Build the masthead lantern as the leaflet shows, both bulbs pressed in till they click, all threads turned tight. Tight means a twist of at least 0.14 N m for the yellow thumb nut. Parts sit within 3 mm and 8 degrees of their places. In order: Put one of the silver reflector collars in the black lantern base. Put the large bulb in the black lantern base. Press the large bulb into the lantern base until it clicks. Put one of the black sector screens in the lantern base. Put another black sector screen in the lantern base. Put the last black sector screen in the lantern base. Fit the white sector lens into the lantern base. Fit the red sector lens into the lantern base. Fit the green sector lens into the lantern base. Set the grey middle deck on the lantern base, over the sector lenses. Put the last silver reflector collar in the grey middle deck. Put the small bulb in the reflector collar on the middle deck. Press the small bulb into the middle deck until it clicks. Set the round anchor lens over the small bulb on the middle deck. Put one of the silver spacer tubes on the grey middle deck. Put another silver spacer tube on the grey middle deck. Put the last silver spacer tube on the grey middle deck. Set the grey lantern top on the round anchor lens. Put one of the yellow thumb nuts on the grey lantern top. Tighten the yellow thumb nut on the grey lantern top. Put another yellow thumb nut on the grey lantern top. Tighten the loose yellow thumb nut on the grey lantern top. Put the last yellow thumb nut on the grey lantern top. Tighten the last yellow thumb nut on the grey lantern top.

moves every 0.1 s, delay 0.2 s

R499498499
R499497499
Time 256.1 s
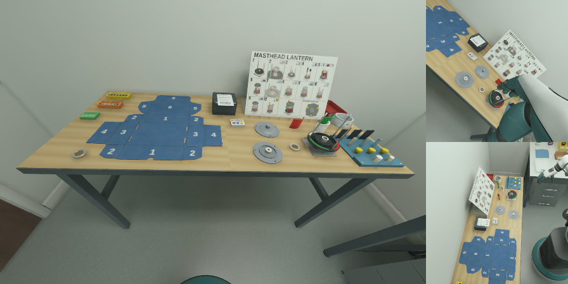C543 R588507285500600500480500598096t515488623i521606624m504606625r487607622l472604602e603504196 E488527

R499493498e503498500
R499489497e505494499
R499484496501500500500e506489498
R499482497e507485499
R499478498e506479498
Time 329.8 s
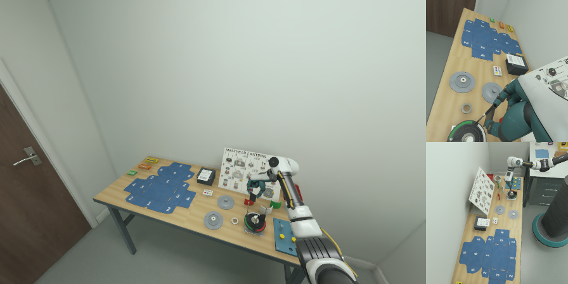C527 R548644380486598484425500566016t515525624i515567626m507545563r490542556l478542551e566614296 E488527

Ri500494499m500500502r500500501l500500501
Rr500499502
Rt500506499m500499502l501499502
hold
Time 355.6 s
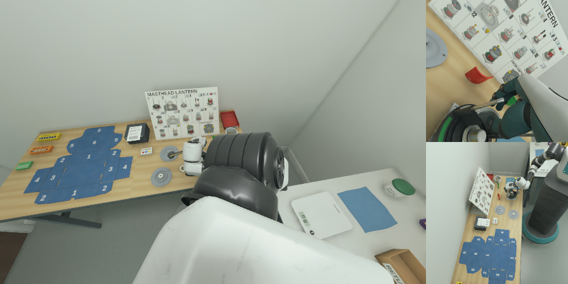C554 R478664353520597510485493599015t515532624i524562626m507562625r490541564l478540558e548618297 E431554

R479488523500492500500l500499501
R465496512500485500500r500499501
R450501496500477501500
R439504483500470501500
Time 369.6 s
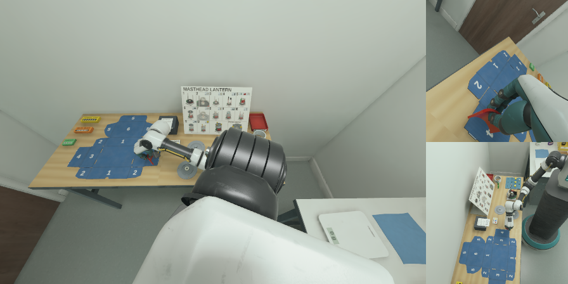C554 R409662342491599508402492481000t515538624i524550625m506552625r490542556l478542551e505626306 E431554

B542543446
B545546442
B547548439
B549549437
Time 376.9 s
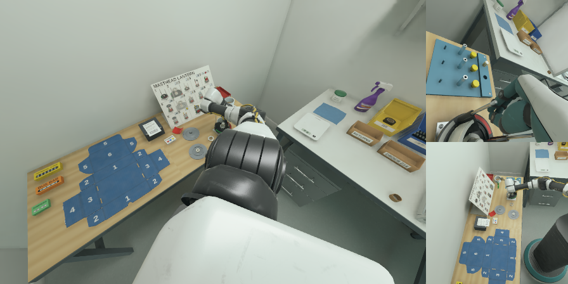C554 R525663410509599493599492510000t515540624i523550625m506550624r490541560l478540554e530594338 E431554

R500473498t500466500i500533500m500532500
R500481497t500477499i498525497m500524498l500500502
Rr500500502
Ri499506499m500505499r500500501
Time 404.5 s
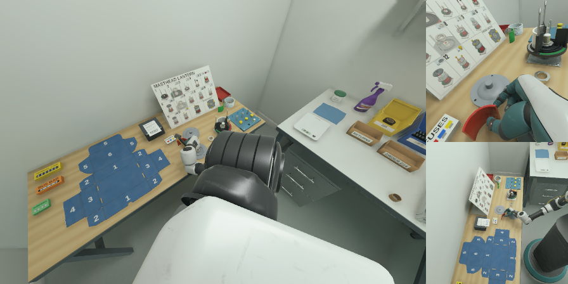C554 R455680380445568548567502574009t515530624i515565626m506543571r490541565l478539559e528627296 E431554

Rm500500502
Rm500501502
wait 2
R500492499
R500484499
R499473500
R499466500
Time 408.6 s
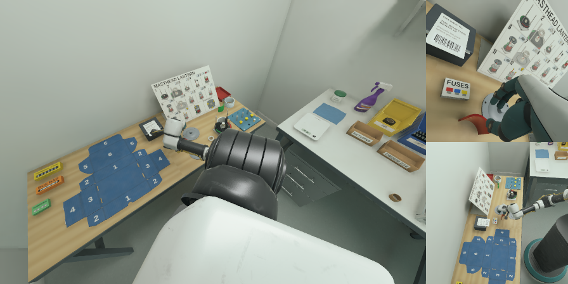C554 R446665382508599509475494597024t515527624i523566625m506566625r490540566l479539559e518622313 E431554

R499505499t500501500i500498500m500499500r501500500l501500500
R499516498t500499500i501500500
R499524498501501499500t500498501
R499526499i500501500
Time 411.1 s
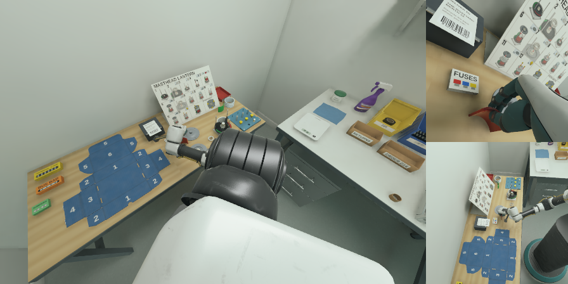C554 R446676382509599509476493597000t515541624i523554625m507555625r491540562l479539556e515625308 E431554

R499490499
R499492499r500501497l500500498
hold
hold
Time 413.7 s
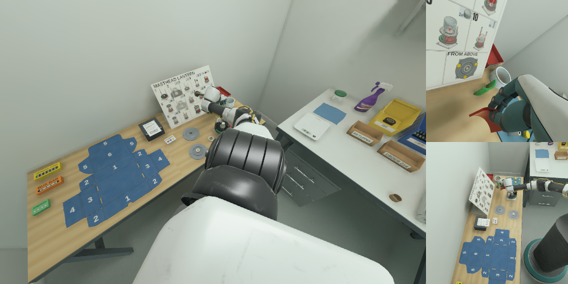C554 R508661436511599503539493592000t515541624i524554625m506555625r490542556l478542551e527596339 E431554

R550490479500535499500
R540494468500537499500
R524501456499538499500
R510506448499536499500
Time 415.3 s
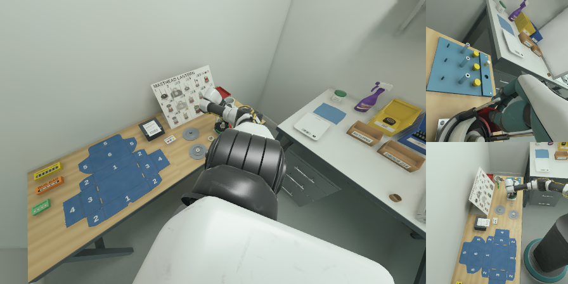C554 R524663410509599491599492513000t515541624i524554625m506555625r490542556l478542551e527596338 E431554

R498497497
R496498497
R494498497
R494498498
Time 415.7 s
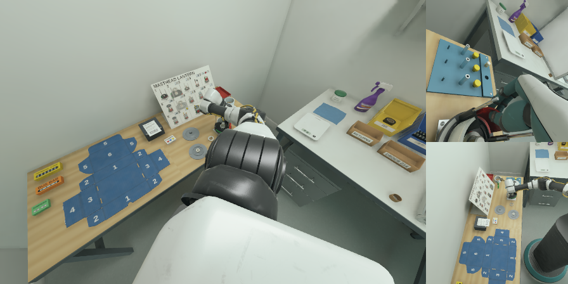C554 R524663410509599494599492513000t515541624i524554625m506555625r490542556l478542551e530595338 E431554

R495500498
R498502498
R500504498
R500504498
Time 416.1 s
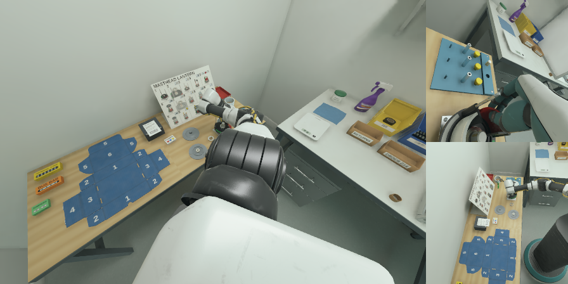C554 R522663410509599493599492513000t515541624i524554625m506555625r490542556l478542551e528596338 E431554

R499504498
R500498498
hold
hold
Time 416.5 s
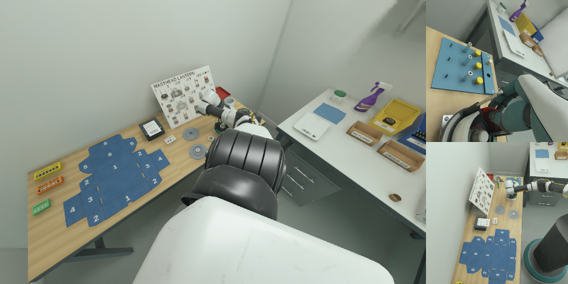C554 R522665410509599494599491513000t515541624i524554625m506555625r490542556l478542551e526598338 E431554

hold
hold
hold
R504495498
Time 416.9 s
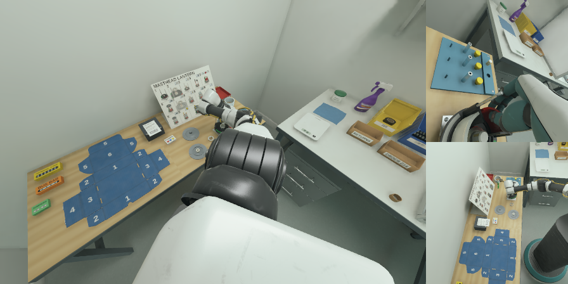C554 R522664410509599494599492513000t515541624i524554625m506555625r490542556l478542551e527597337 E431554

R508493499
R508493499
hold
hold
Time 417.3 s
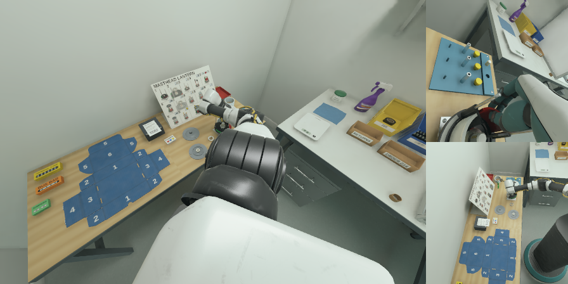C554 R524664410509599493599492513000t515541624i524554625m506555625r490542556l478542551e529596338 E431554

hold
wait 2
R500497498
R500496497
hold
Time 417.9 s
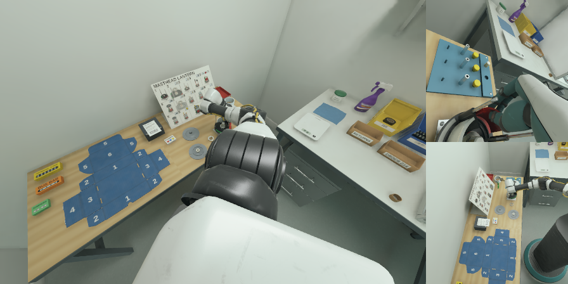C554 R525663410509599493599492513000t515541624i524554625m506555625r490542556l478542551e530594338 E431554

hold
hold
hold
R499498498501500501500
hold
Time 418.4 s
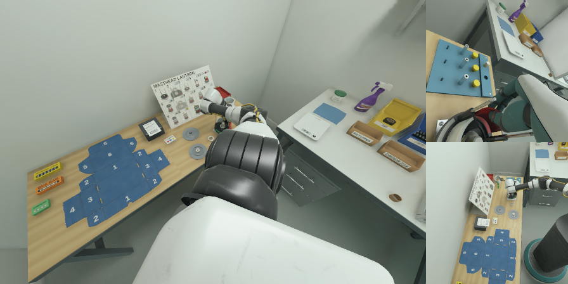C554 R525663409509599494599492513000t515541624i524554625m506555625r490542556l478542551e531594338 E431554

R497498498
R495498498t503513495i498491496r500501500
R493498498
R493498498
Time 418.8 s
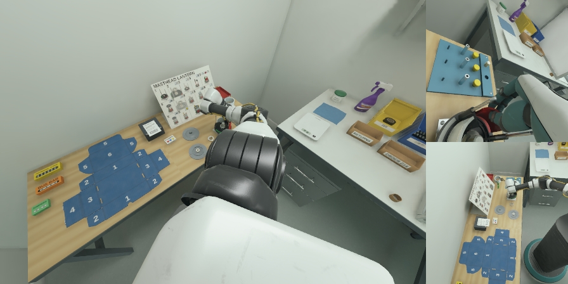C554 R524663409508599494599493513000t515541624i524554625m506555625r490542556l478542551e532593338 E431554

R496500498
R498503498
R500505498
R500504498
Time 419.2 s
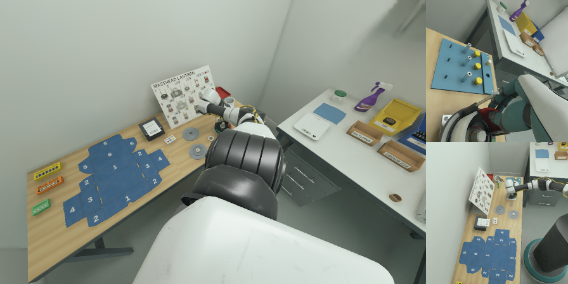C554 R522663409508599494599493513000t515541624i524553625m506555625r490543556l478542551e530595338 E431554

R500502498
hold
hold
R504496498
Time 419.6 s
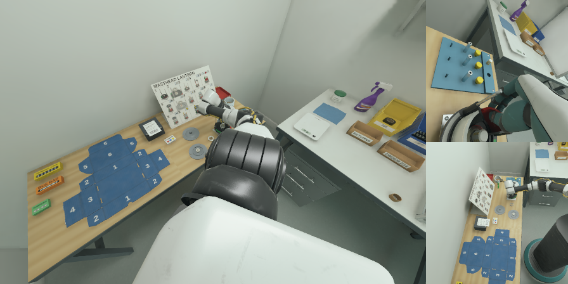C554 R522665410508599494599492513000t515541624i524553625m506555625r490543556l478542551e528597338 E431554

R508492498
R508491498
hold
hold
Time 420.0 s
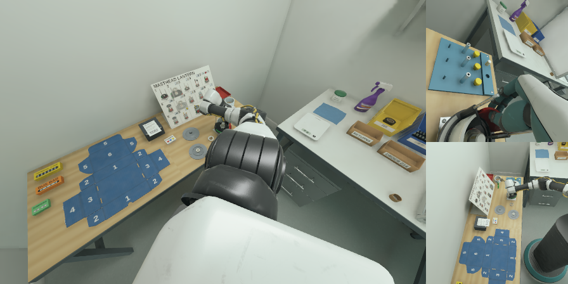C554 R524663409508599494599492513000t515541624i524554625m506555625r490543556l478542551e531595338 E431554

hold
hold
R500498499
R500498500499501501500
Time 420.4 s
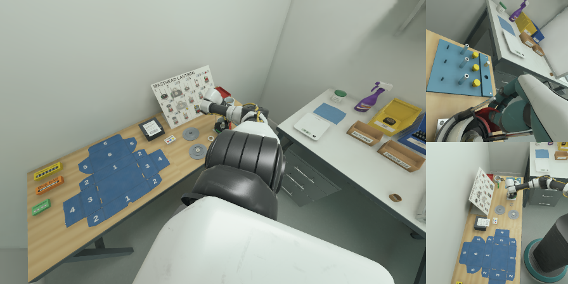C554 R525663409508599494599493513000t515541624i524554625m506555625r490543556l478542551e532593338 E431554

R498498500498501501500
R496498499
R494498498
R493498497
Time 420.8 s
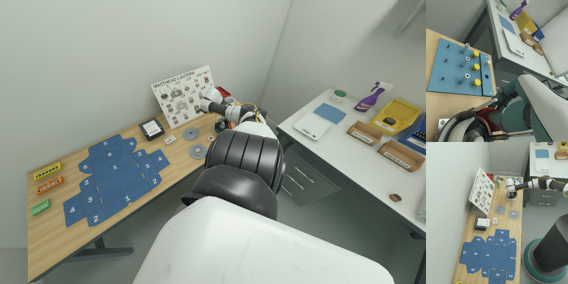C554 R524663410507599492599494512000t515541624i524554625m506555625r490543556l478542551e531594339 E431554

R495499497
R497501498
R499503498
R500504498
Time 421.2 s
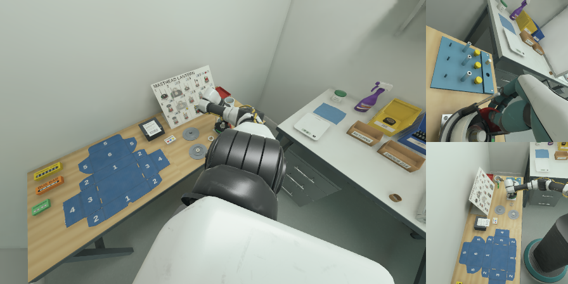C554 R522663410507599492599494513000t515541624i524554625m506555625r490543556l478542551e529595338 E431554

R500504498
hold
R500498498
hold
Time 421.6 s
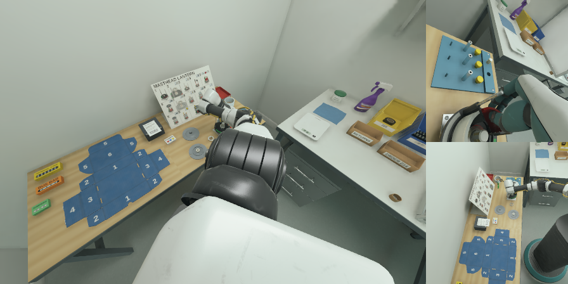C554 R522665410508599493599493512000t515541624i524553625m506555624r490543556l478542551e527597338 E431554

hold
hold
R499497498
hold
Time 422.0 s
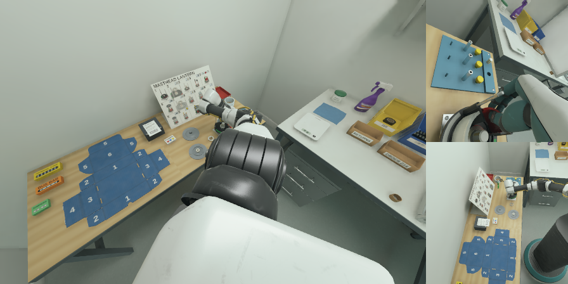C554 R522665410507599492599494512000t515541624i524553625m506555625r490543556l478542551e527597337 E431554

hold
R500495498
R501492498
R504491498
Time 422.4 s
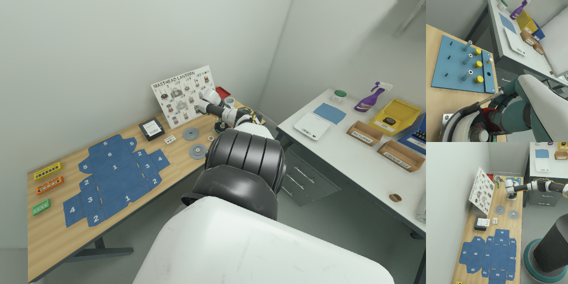C554 R522665410507599492599494513000t515541624i524553625m506555625r490543556l478542551e527597338 E431554

R507494499
R506496499
R504497498
R501497498
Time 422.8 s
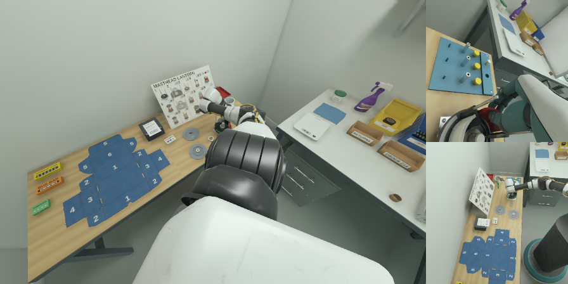C554 R524663410507599492599494513000t515541624i524553625m506555625r490543556l478542551e530594338 E431554

hold
hold
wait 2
R499498498501500499500
R497498498
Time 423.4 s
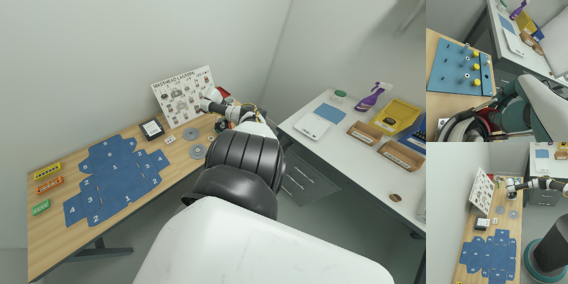C554 R524663410507599492599494513000t515541624i524553625m506555625r490543556l478542551e531594339 E431554

R495498498
R494498498
R494499498
R496501498
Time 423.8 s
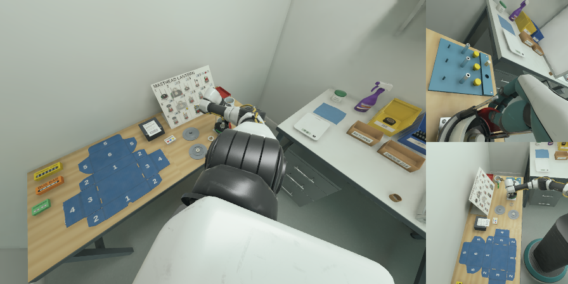C554 R523663410508599493599493513000t515541624i524553625m506555625r490543556l478542551e530595338 E431554

R499503498
R500504498
R500504498
hold
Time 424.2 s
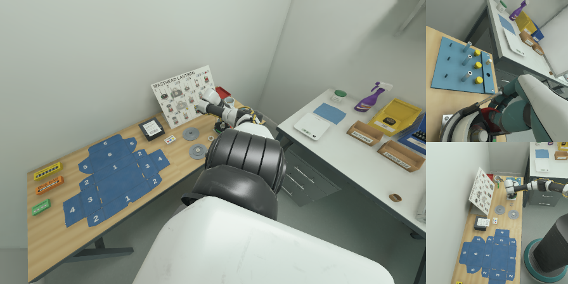C554 R522664410508599493599493512000t515541624i524553625m506555625r490543556l478542551e527597338 E431554

R500500498t502513496i498492497
hold
hold
hold
Rt501508497i499495498m500496498
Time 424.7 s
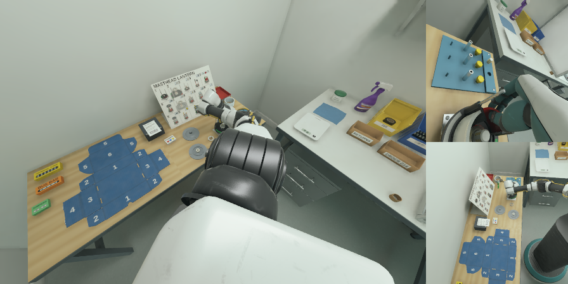C554 R522666410508599493599493513000t515541624i523554625m506555625r490543556l478542551e526598337 E431554

R500498498t500501500i500499500m500499500
Rt500498500i500502500m500502500
Rt500496500i500504500m500504500
Rt500492500i500507500m500507500r500499501l500499501
Rt500493500r500498504
Rt500496500m500502501l501498505
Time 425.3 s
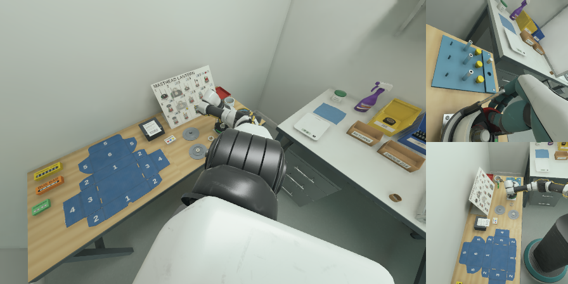C554 R522666410508599493599493512004t515538625i524556625m506557625r490543556l478542551e526598337 E431554

Rr500499507
hold
Rr500500504l500500502
R500492499r500500502l500500502
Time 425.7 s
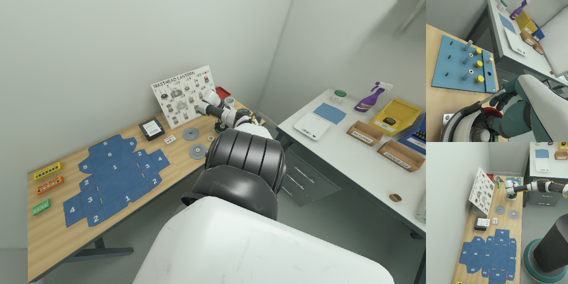C554 R522666410508599493599493512015t515532625i524562626m506562626r490541561l479539555e526598337 E431554

R499480499
R498467498500499500500r500500501l500500502
R494455498500498500500
R483451497501494500500l500500502
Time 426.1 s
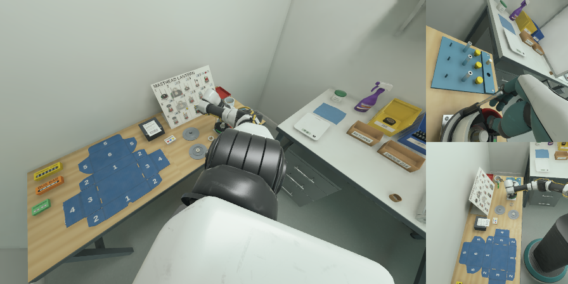C554 R522663410508599493599493512015t515532625i524562626m506562626r490540565l479539558e528596338 E431554

R464458497501488500500
R448471496501482500500
R437485496501478501500
R431496496502476501500
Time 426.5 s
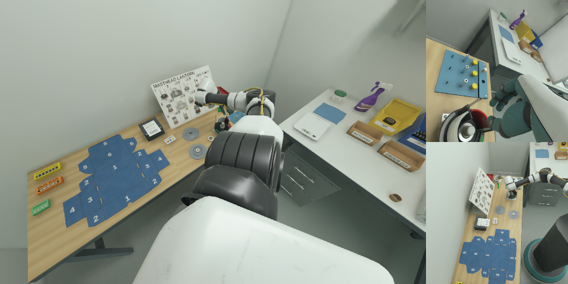C554 R515646410509599495597492521015t515532625i524562626m506562626r490540566l478539560e535580344 E431554

R429504495503475501500
R429508493503475501500
R431510488502473502500
R433511481502473502500
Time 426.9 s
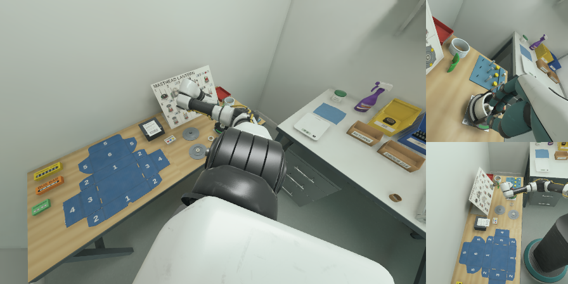C554 R490644409508600500587492550015t515532625i524562626m506562626r490540566l478539560e522599338 E431554

R437512473503473503500
R440512466502472503500
R445511461502472503500
R448511457501472503500
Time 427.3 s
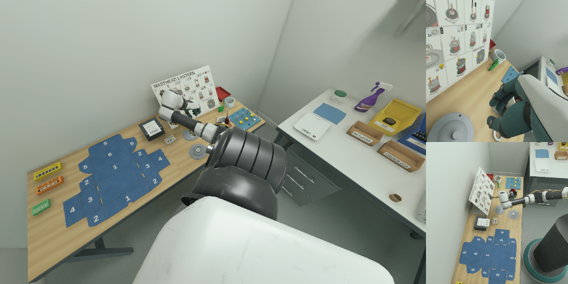C554 R463648403505600506563493577015t515532625i524562626m506562626r490540566l478539560e506612327 E431554

R451512453501473503500
R453512450501473504500
R456511448501474504500
R458511446500474503500
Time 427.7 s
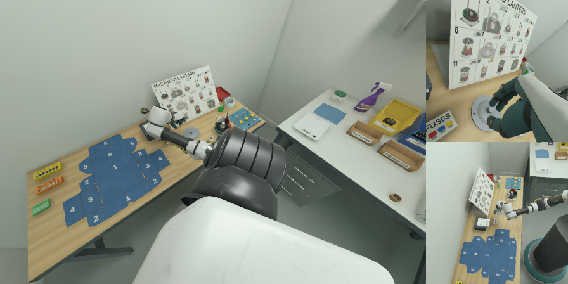C554 R442653387499600508529493595015t515532625i524562626m506562626r490540566l478539560e501622314 E431554

R460510445500474503500
R463510445499475503500
R466509447499477503500
R470509451499479503500
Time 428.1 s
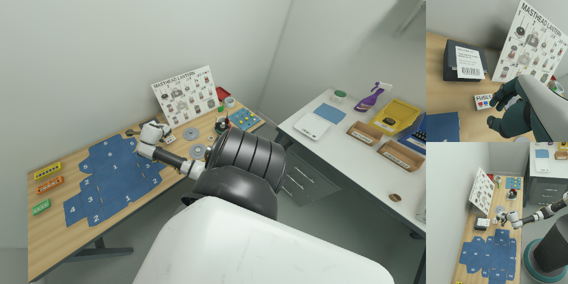C554 R424658366492599507494493600015t515532625i524562626m506562626r490540566l478539560e497629297 E431554

R476507459499482503500
R484504471499488502500
R492502485499494501500
hold
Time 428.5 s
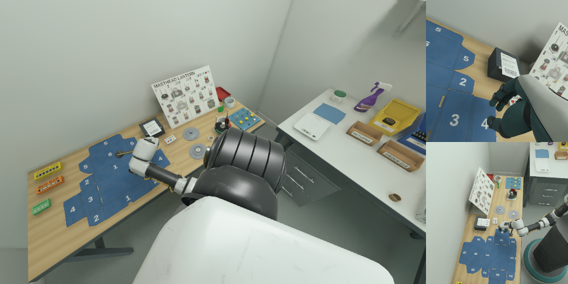C554 R412662347487599503465493594015t515532625i524562626m506562626r490540566l478539560e494632282 E431554

R500499499
hold
hold
hold
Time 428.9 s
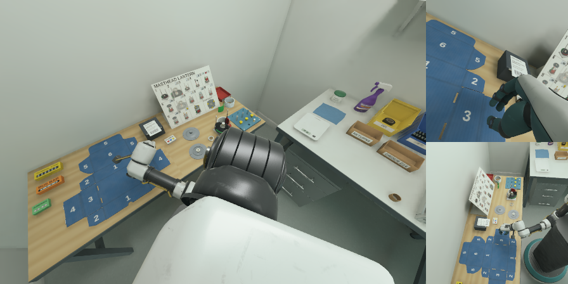C554 R410663343486599501460493592015t515532625i524562626m506562626r490540566l478539560e494632279 E431554

R500499499
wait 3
R500499499
B498497501
B496493502
B494489503
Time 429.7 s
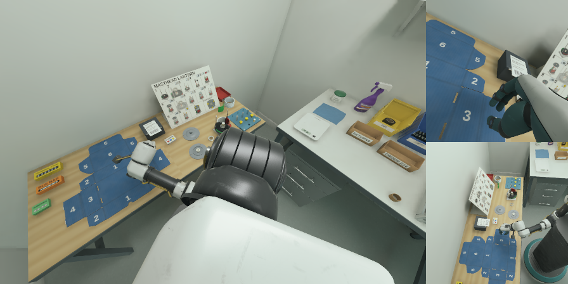C554 R410663343486599501461493592015t515532625i524562626m506562626r490540566l478539560e494632279 E431554

B492486503
B489482504
B487479505
B485476506
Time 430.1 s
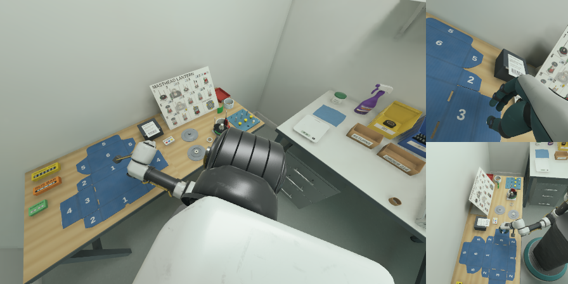C554 R410663343486599501461493592015t515532625i524562626m506562626r490540566l478539560e494632279 E431554

B484473507
B482469508
B481467508
B479465509
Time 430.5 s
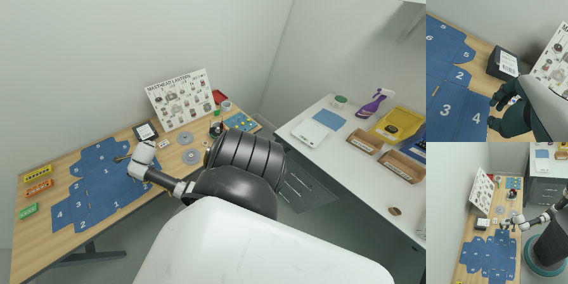C554 R410663344486599501461493592015t515532625i524562626m506562626r490540566l478539560e493632279 E431554

B478463509
B477460510
B476459510
R501499500 B476459510
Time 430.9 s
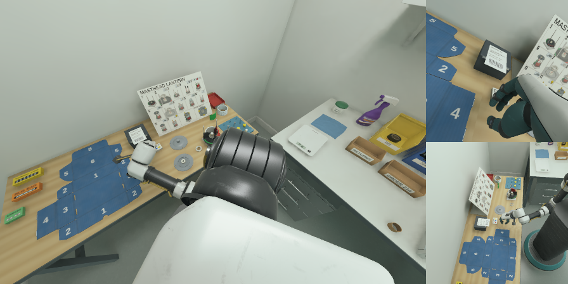C554 R410663343486599501461493592015t515532625i524562626m506562626r490540566l478539560e492632278 E431554

B476459510
B476458511
B475458511
B476459510
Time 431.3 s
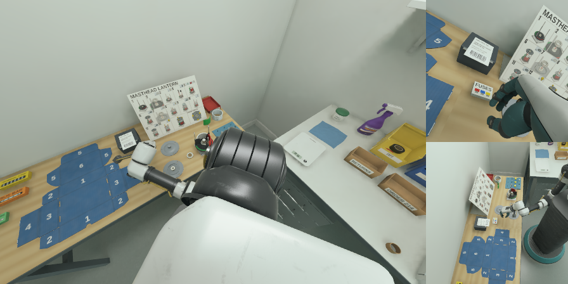C554 R410663343486599501461493592015t515532625i524562626m506562626r490540566l478539560e492632278 E431554

B476460510
B477461510
B478463509
B479464509
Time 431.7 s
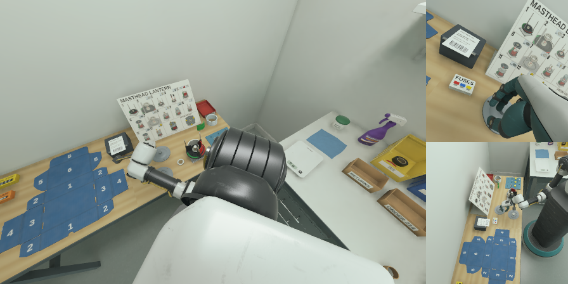C554 R410663343486599501461493592015t515532625i524562626m506562626r490540566l478539560e492632278 E431554

B480467509
B482469508
B484472507
B485475506
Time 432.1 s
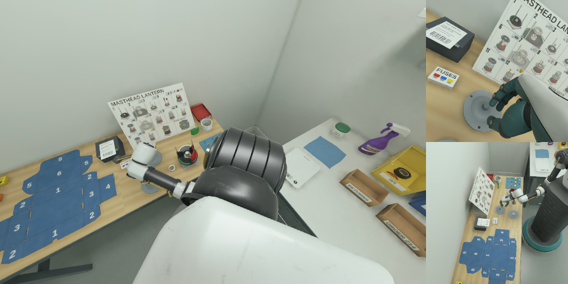C554 R410663343486599501461493592015t515532625i524562626m506562626r490540566l478539560e492632278 E431554

B486478506
B489482505
B492485503
B494489502
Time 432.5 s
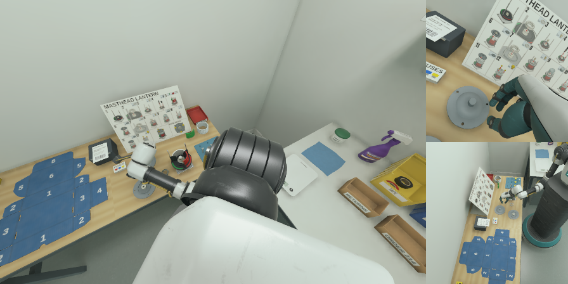C554 R409663343486599501461493592015t515532625i524562626m506562626r490540566l478539560e493632278 E431554

B496493502
B498496501
hold
hold
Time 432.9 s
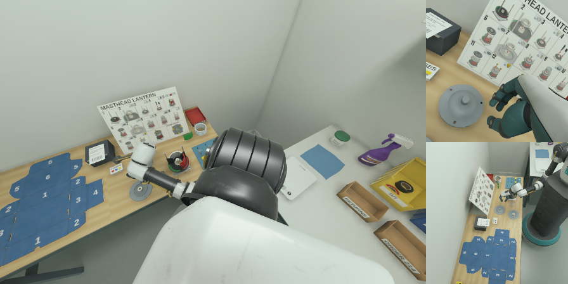C554 R409663343486599501461493592015t515532625i524562626m506562626r490540566l478539560e493632278 E431554

R508499508500497500500t500498500i500502500m500502500
R517499518500492501500t500497500i500503500m500503500
R529500530499487501500
R537500537499484502500
